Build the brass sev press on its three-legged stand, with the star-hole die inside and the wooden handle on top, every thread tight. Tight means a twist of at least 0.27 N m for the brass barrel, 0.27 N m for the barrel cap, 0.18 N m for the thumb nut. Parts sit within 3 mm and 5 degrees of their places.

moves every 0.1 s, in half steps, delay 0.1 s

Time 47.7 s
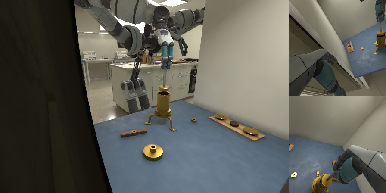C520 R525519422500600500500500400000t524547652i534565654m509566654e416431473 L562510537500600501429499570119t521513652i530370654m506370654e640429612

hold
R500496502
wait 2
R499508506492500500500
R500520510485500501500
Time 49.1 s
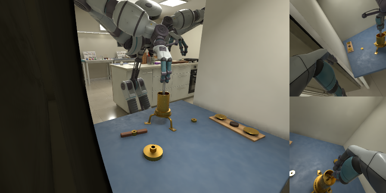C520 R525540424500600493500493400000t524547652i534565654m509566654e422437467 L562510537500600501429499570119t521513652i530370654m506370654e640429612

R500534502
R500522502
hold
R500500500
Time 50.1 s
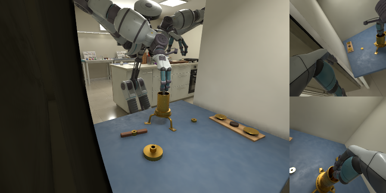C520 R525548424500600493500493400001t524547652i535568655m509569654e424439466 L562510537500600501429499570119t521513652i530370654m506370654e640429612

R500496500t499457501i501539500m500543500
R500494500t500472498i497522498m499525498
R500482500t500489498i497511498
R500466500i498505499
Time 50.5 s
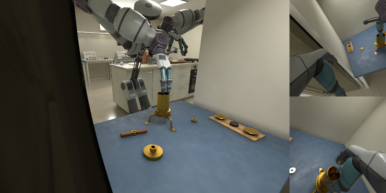C520 R525546424500600493500493400090t522502654i535611656m509614655e423439466 L562510537500600501429499570119t521513652i530370654m506370654e640429612

R498444500
R493426494500496500500
R469430475502484502500
R442446455503472503500e398538536
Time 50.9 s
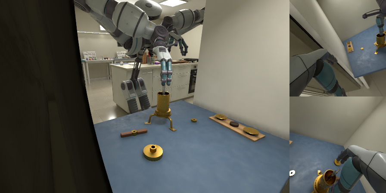C520 R524533423500600493502493400094t521500653i534615655m509615655e414437471 L562510538500600501429499570119t521513652i530370654m506370654e640429613

R434472447504470501500
R439490450502472500500
R444502453502472502500
R451506451502470502500e438562524
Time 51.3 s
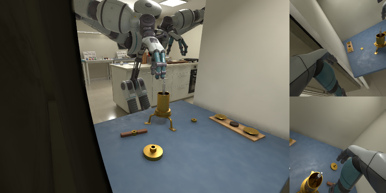C520 R510528412500600495524495403094t521500653i534615655m509615655e394452477 L562510537500600501429499570119t521513652i530370654m506370654e640429612

R450514445502466500500e458524526
R446520435502464500500e468506524
R457534432502466500500
R478552430502468500500
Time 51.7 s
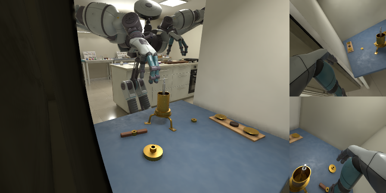C520 R499531400500600497547497412095t521500653i534615655m509615655e388458480 L562510538500600501429499570119t521513652i530370654m506370654e640429613

R493560435502470500500e508582473
R501550449500478500500e513558476
R506538464500486500500e520510482
R509530475498490500500
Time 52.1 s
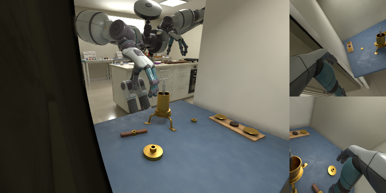C520 R498543388500600499563499423095t521500653i534615655m509615655e391467475 L562510537500600501429499570119t521513652i530370654m506370654e640429612

R511530478498490500500
R510532473500490500500
R511542468500488500500
R512550462500486498500
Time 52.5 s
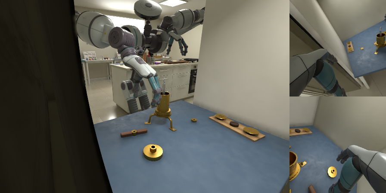C520 R500549383499600499569499428095t521500653i534615655m509615655e399462471 L562510538500600501429499570119t521513652i530370654m506370654e640429612

R513552458500484498500
R513552458500484500500e556502467
R515554458500482500500e565502465
R515558456500482498500e565514465
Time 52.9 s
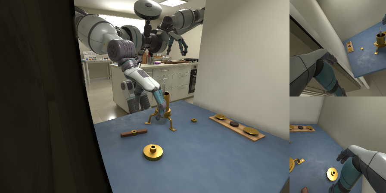C520 R503561374499600499577500437095t521500653i534615655m509615655e411462464 L562510537500600501429499570119t521513652i530370654m506370654e640429612

R516560454500482498500e562532466 Le500502500
R513556456500484500500e555542471
R513552460500484500500
R508546473
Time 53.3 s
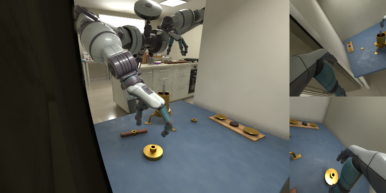C520 R506573364499600501585501447095t521500653i534615655m509615655e424471457 L562510537500600501429499570119t521513652i530370654m506370654e640429612

R502538490500496498500
R500518498
R500508502498500500500
hold
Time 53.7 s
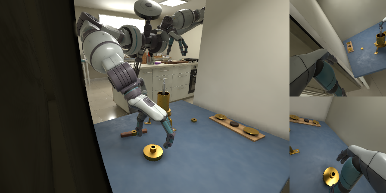C520 R507579362500600501587500450095t521500653i534615655m509615655e426475455 L562510537500600501429499570119t521513652i530370654m506370654e640429613

hold
hold
hold
hold
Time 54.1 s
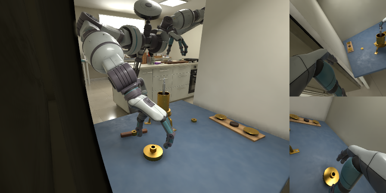C520 R507580362500600500587500450095t521500653i534615655m509615655e426475456 L562510537500600501429499570119t521513652i530370654m506370654e640429613

R500500500
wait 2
R502512498t500505501i500498500m500498500
R503528497t500503501i500501500m500499500
R503546497t500508501i500498500m500497500
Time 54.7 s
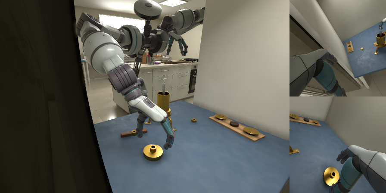C520 R507582362500600500587500450091t522503653i534614655m509614655e427477455 L562510538500600501429499570119t521513652i530370654m506370654e640429613

R503554497t500501500i500499500m500499500
R500552498t500498500i500501500
R500544500498500500500t500505500i500497500m500496500
R498532502t500499500i500499500m500499500
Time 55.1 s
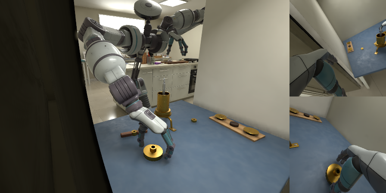C520 R507593361500600500587500450088t522505654i534614655m509612655e430483454 L562510537500600501429499570119t521513652i530370654m506370654e640429612

R500522502i499500500m500499500
R498514502t500505500i500497500m500496500
Rt500506500i500496500
Rt501507500i500495500m500495500
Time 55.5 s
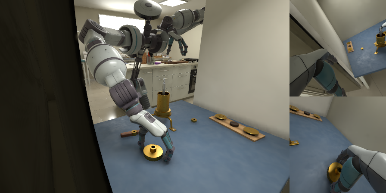C520 R508594361500600500587500450082t521508654i533610655m509609654e431484454 L562510538500600501429499570119t521513652i530370654m506370654e640429612

R498514500m500497500
Rt501507500i500497500m500496500
R498506500t501516499i500493500m500492500
R498500500t501525498i499487500m500487499
Rt501524498
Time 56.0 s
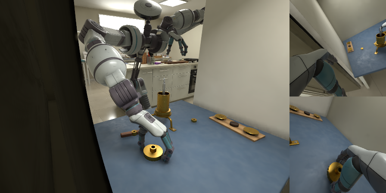C520 R507594362500600500587500450070t522514653i533606655m509604654e431484454 L562510538500600501429499570119t521513652i530370654m506370654e640429612

R500500500t501524497i499486499m500484498
Rt501525496
Ri499486499
R500500500
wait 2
R500482500
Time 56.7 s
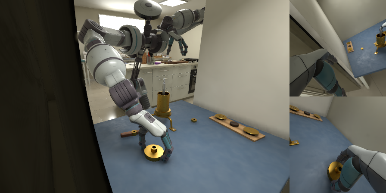C520 R507594361500600500587500450067t522515653i533603655m509602654e430484454 L562510537500600501429499570119t521513652i530370654m506370654e640429613

R500464502
R504438511500494500500
R506420522500488500500
R511406535500482500500e464454515
